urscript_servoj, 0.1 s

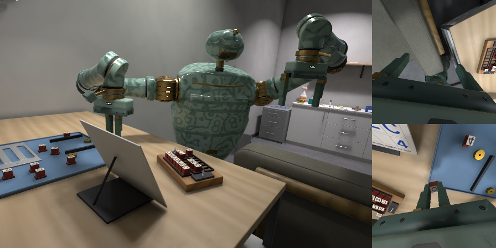R joints 101 87 -68 119 -131 133 10, 419 -424 90, -2 -1 -100, -43 -90 1, 17. L joints 143 32 -97 93 164 -124 106, 512 142 231, 0 0 -100, 0 -100 0, 110. Torso joints 163. Base. Camera 1079 -331 301, -95 20 -24, 19 98 6
servoj([1.7665, 1.5156, -1.1824, 2.0824, -2.2850, 2.3152, 0.1719]) # right
rq_move(216) # right
servoj([2.4937, 0.5514, -1.7012, 1.6316, 2.8569, -2.1573, 1.8418]) # left
rq_move(0) # left
set_torso([0.163])
set_base([0.000, 0.000, 0.0000])

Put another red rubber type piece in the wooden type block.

servoj([1.8621, 1.3347, -1.2720, 2.1352, -2.2685, 2.3572, 0.1769]) # right
rq_move(226) # right
servoj([2.4886, 0.5526, -1.7006, 1.6328, 2.8524, -2.1544, 1.8400]) # left
set_torso([0.164])
set_base([0.000, 0.000, -0.0003])
